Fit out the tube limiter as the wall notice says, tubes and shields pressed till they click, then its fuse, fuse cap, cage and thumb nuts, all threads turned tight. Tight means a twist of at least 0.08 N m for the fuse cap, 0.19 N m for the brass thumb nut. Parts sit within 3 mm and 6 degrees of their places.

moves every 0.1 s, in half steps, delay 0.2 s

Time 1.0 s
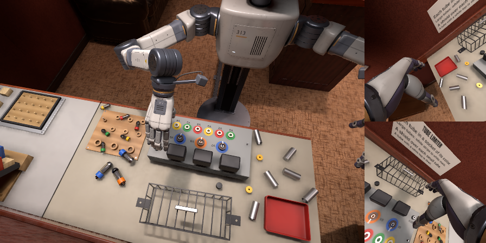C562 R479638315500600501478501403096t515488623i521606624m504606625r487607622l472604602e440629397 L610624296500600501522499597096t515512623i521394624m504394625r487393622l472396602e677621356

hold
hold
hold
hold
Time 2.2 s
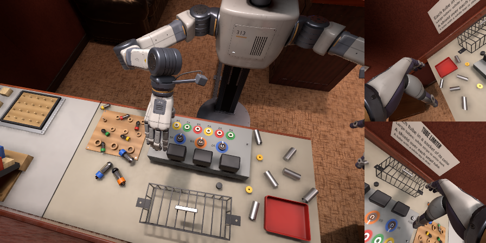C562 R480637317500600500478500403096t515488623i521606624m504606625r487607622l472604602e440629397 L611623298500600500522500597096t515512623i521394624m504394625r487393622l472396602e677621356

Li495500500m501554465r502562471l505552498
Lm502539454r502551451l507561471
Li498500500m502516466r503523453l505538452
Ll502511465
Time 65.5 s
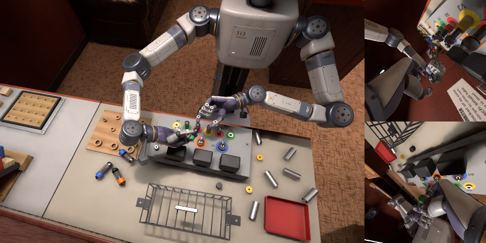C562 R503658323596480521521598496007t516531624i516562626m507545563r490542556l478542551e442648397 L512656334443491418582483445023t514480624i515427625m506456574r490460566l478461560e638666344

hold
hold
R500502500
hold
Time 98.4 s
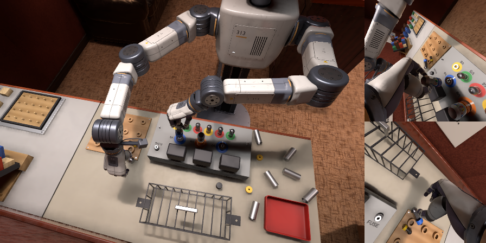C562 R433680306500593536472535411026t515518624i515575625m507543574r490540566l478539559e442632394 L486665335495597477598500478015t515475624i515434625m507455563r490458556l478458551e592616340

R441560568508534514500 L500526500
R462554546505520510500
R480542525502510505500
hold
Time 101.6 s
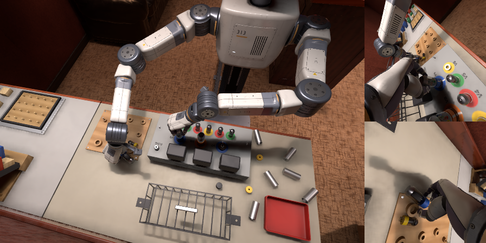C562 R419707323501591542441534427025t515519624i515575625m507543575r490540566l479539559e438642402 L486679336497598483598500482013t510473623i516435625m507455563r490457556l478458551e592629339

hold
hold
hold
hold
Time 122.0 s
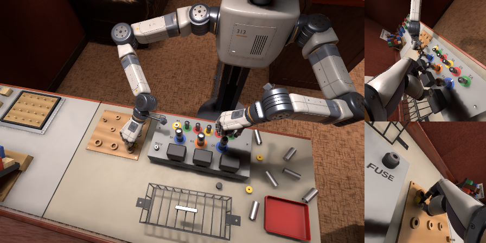C562 R430705335469595497457484411000t515536624i516558626m506544574r490540566l479539560e427639434 L532659325497598482595498470031t515485624i515422625m506456574r490460566l479461559e630641336

R524500492i500499499
R517500494
R510498495
R504492499
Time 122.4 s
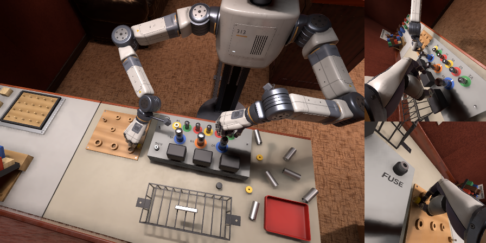C562 R435705334470595497457484411000t515535625i516558625m506544574r490540566l479539560e427640431 L532660325497598482595498470031t515485624i515422625m506456574r490460566l479461559e630641336

R500484500t500501500
R500476500
R500472500
R500472500i500501501
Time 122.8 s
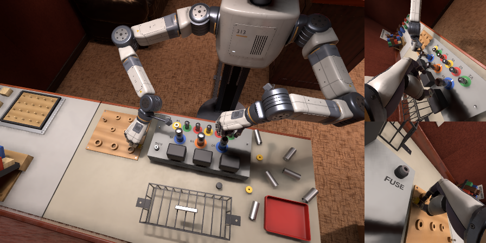C562 R435703334469595497457484411000t515536625i516557625m506544574r490540566l479539560e427640431 L532660325497598482595498470031t515485624i515422625m506456574r490460566l479461559e630641336

R498480499
hold
R500498500
hold
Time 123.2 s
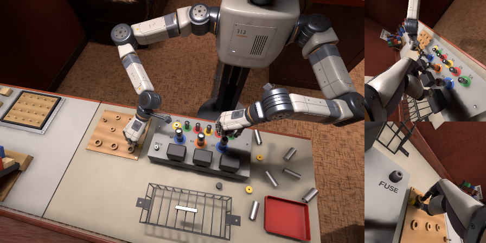C562 R435699334470595498457484411000t515536625i516558626m506544574r490540566l479539560e427639432 L532660325496598482595498470031t515485624i515422625m506456574r490460566l479461559e630641336

hold
R502484494510498495500t500489500i499510500e500486487
R506470489521496490500t500488500i499511500
R508478484523496489500
R511504487519498490500
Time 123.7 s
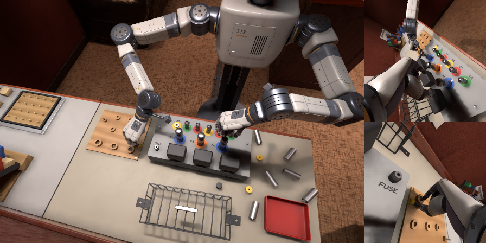C562 R436696333472596503458490410012t515528625i515566626m506544574r490540566l479539560e427637430 L532659325497598482595498470031t515485624i515422625m506456574r490460566l479461559e630641336

R505514493510498495500
R501508496
hold
hold
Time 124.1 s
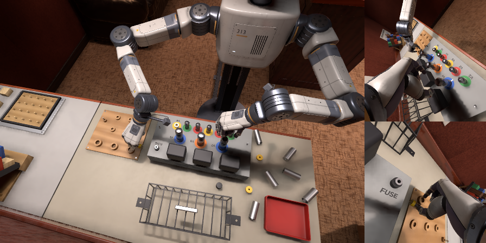C562 R437697332476596511459500409017t515524625i515569626m506544574r490540566l479539560e428637426 L532660325497598482595498470031t515485624i515422625m506456574r490460566l479461559e630641336

hold
hold
R499516502
R501532503501500498500
R501546503
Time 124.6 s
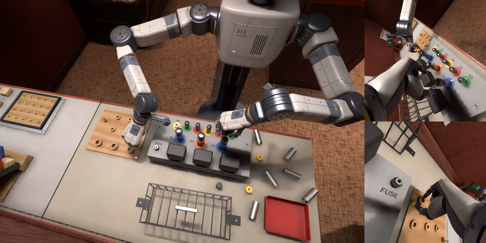C562 R437697332476596510459500409017t515524625i515569626m506544574r490540566l479539560e428637426 L532660325497598482595498470031t515485624i515422625m506456574r490460566l479461559e630641336

R502548501
R502542501
R503532499
R500518500
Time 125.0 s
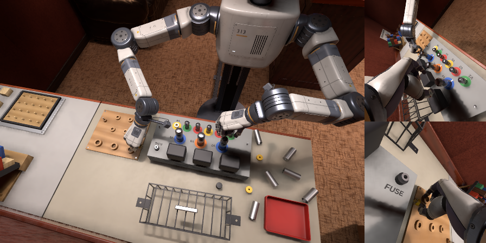C562 R437705332477597511459500409017t515524625i515569626m506544574r490540566l479539560e429640425 L532660325497598482595498470031t515485624i515422625m506456574r490460566l479461559e630641336

hold
hold
hold
Rt500506500i500493500 Lt500495500i500505500
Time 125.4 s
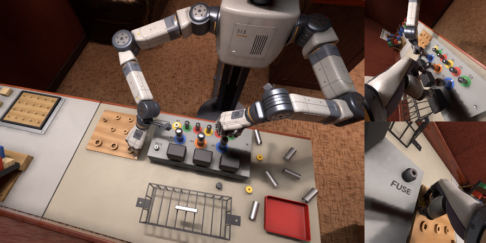C562 R437708332477597511459500409017t515524625i515569626m506544574r490540566l479539560e429641425 L532660325497598482595498470031t515485624i515422625m506456574r490460566l479461559e630641336

hold
Rt500506500i501492500 Lt500499500i500501500
Rt500505500i501492500 Lt500495499i500505499m500500499r500500499l500500499
Rt500502499i501495498 Lt500501500i500499500m500500501r499500500l501500500
Rt500507498i501491497m500500498r500500498l500500499 Lt500497500i500504500m500501500
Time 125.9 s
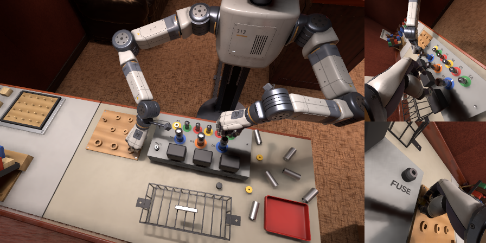C562 R437708332477597511459500409009t515529625i515563627m506544574r490540566l479539560e429641425 L532660325497598482595498470025t515481624i515425625m506456574r490460566l479461559e630641336

Rt501512496i502489495m500500497r500500497l501500497 Lt500501501i500499501m500500501r500500501l500500501
Rt501513496m500500497r500500497 Lt500496500i500504500m500500499r501500500l500500499
R500494500i501489496m500500497r500500497l501501497 L500498500500498500500t500501500i500499500m500499500l500500501
R503466499501504498500m500500497r500500497 L499490504495494509500t500501500l501500500
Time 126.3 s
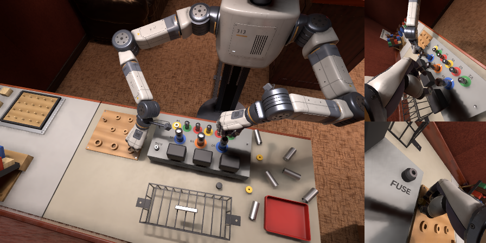C562 R437708332477597511459500409008t515530624i516561625m506544572r490540564l479539558e429641425 L532660325497598482595498470022t515480625i515427625m506457574r490460566l479461560e630641336

R505432498502510494500t501511497m500500497r500500497l500500498 L495480507489488519500m500500501
R513392494505524485500m500500497r500500497l500500498e500466483 L495474509482482532500r499500500
R520370492509540476500e504458465 L494472511479478541500
R525364490514552469500m500500497r500501497l500501498 L493474512475474546500
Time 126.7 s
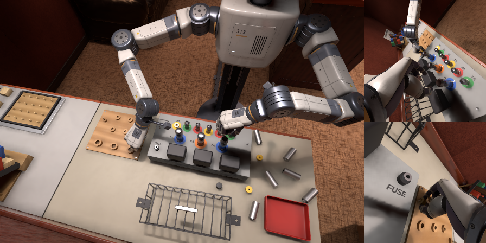C562 R438701332479597512455502410007t515530624i515561625m507544568r490540560l479540555e428638424 L531657326490597477597504475023t515480624i515426625m506456574r491460566l479461560e634643337

R527370491516558463500 L491478514474474548500
R529382491516560461500m500500497l500501498 L486482516472474547500
R531392492516562461500 L483486517471474549500
R539404491516562461500m500501498r499501499l500501499 L480492518471474549500
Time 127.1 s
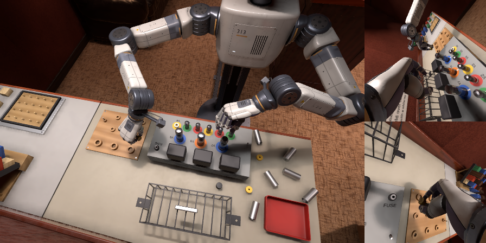C562 R443676331506597522431520430007t515530624i515561625m507544565r490541557l478541552e431631415 L529652327469585458595529488023t515480625i515426625m506457574r490460566l479461560e642651340

R551414489516562463500e526460446 L480496518473474550500
R564430487516560463500e525448454 L479500518474474548500
R575444487516560463500r500502499e524438464 L477502517472472547500
R586464487516560463500e522448470 L475506516472472547500
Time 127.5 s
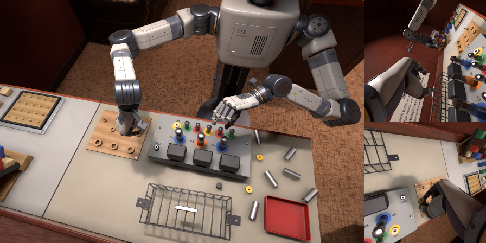C562 R453658329539589522418545465008t515530624i515561625m507545563r490542556l478542551e436623404 L525649330453563439582556496023t515480625i515426625m506457574r490460566l479461560e640671349

R593480485516560463500e519464477 L472508518472472547500
R604494483514560462500 L472510518472472547500
R606502483513558464500 L472510518473472545500
R599504485512550468500 L473508516477476539500
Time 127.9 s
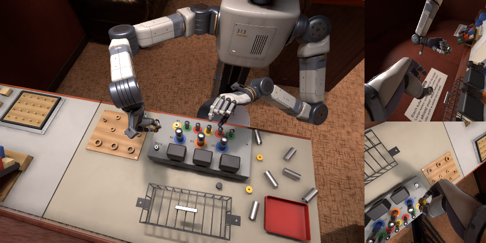C562 R471651326566575510425566502008t515530624i515561625m507545563r490543556l478542551e439616399 L520649333450536421562579496023t515480625i515426625m506457574r490460566l479461560e628697370

R585504489511538474500 L474508514481482529500e410560665
R576502490508532479500 L478506509485486524500e413536649
R572502488506528483500 L478510503489488519500e426516614
R570502489505524485500 L477508492490490516500e448502555
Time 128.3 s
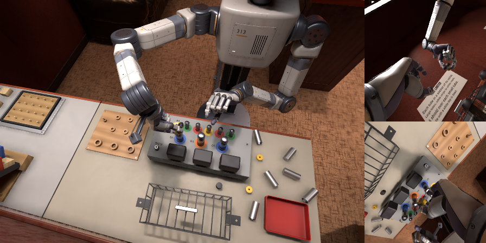C562 R489650323579561493443577528008t515530624i515561625m507545563r490543556l478542551e441619396 L515649335456512411542591492023t515480625i515426625m506457574r490460566l479461560e612710401

R552500491504516489500 L479504488492494510500e470496512
R527502495
hold
hold
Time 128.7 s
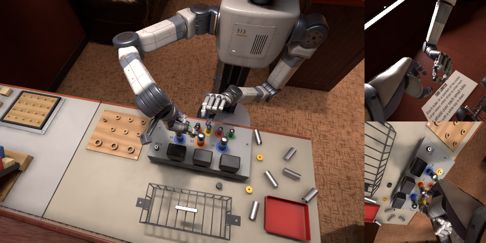C562 R501650320582554483455581538008t515530624i515561625m507545563r490543556l478542551e443620394 L512650334460503409534594489023t515480625i515426625m506457574r490460566l479461560e604710408

hold
hold
hold
hold
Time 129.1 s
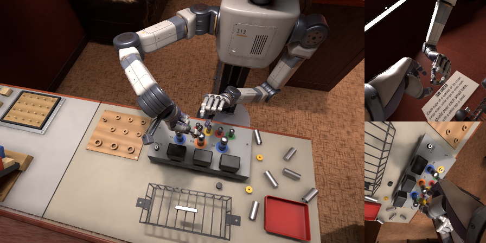C562 R502650321582554483455581538008t515530624i515561625m507545563r490543556l478542551e443620394 L511650334460503408533594488023t515480625i515426625m506457574r490460566l479461560e605710408

R500500500
L493502489499500502500t500494500i500504500e504496472
L479504469497502503500e514486422
L472504454t500495500i500505500e516478393
L472504454497502503500t500495500i500505500e510474402
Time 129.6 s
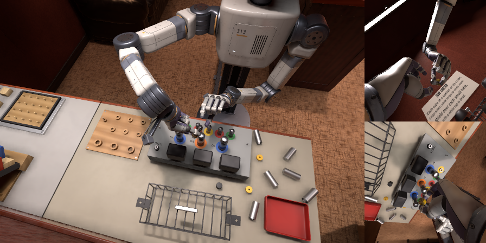C562 R502650321582554483455581538008t515530624i515561625m507545563r490543556l478542551e443620394 L511650333460502409533594488019t515477625i515428625m506457574r490460566l479461560e606709402

L479502469499500502500t500496500i500505500e504480437
L490500488t500495500i500505500
Lt500496500i500505500
Lt500501500i500505500
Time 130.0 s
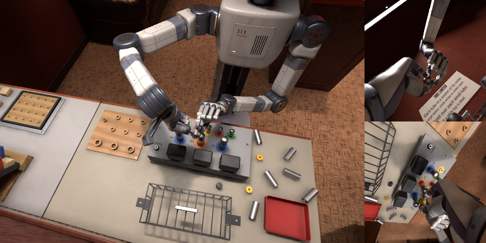C562 R501651320582554483455581539008t515530624i515561625m507545563r490543556l478542551e443620394 L506650325459500409531594486011t515471625i516434625m506457574r490460566l479461560e607705388

Lt500499500i500501500
Lt500494498i500504498m500500499
Rt502512497i502489497 Lt501488497i501507498m500500497r500500497l500500498
L500500500t501486496i501510497l500500497
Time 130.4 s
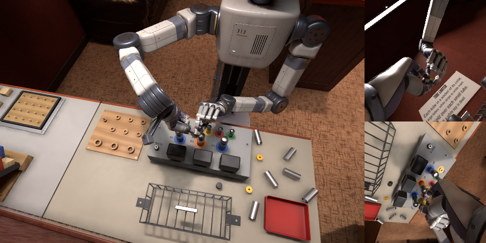C562 R502651320582554483455581538008t515530624i515561625m507545563r490543556l478542551e443620394 L506650326459500409531594486009t515471625i515437626m506457574r490460566l479461560e607705388

Lt501488497m500500497r500500497
Rt501509498i501491498 Li502511497m500500497r500500497l501499497
Rt500503499i500497499 Lm500500497r500500497
Rt500499500i500501500 Lm500500497r500500497l501499498
